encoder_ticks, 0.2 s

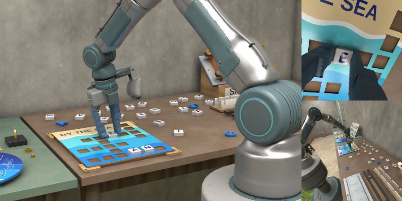R joints -2 41 92 -13 51 -156, 613 -26 28, -6 -18 -98, -24 -95 19, 32. Torso joints 95. Base. Camera -559 899 528, 71 -65 -26, -68 -74 0
2029,2514,3100,1900,2629,278,32,95,0,0,2048

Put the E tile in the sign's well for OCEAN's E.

2027,2489,3093,1903,2659,272,32,95,0,0,2048
